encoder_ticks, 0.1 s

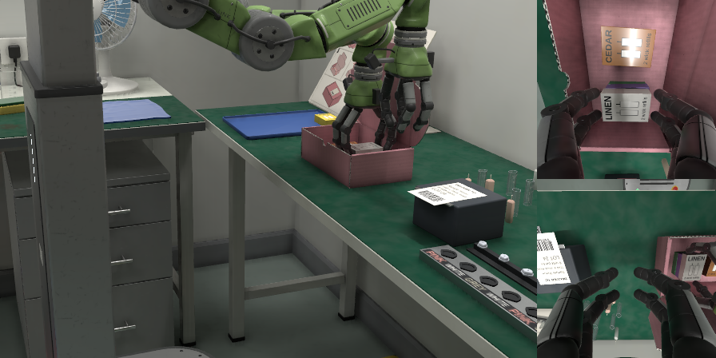R joints 2 -12 63 62 60 -147 -33, 497 -210 911, 0 0 -100, -2 100 0, 21, tips 19 -19 147, 18 18 146, -18 18 147, -18 -18 146. L joints -29 7 49 35 36 -111 -113, 508 -42 815, 0 0 -100, 100 2 0, 75, tips 19 46 147, 18 -45 147, -18 -45 147, -18 45 147. Torso joints 738. Base. Camera -285 -1436 1281, 36 88 -32, 93 -37 2
2068,1914,2759,2749,2725,376,1669,21,19,-19,147,18,18,146,-18,18,147,-18,-18,146,1715,2132,2611,2441,2460,784,759,75,19,46,147,18,-45,147,-18,-45,147,-18,45,147,738,0,0,2048

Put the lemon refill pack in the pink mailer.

2067,1912,2760,2750,2725,375,1669,21,19,-18,147,18,19,146,-18,19,147,-18,-19,146,1724,2100,2662,2455,2484,737,775,75,19,46,147,18,-45,147,-18,-46,147,-18,46,147,739,0,0,2048
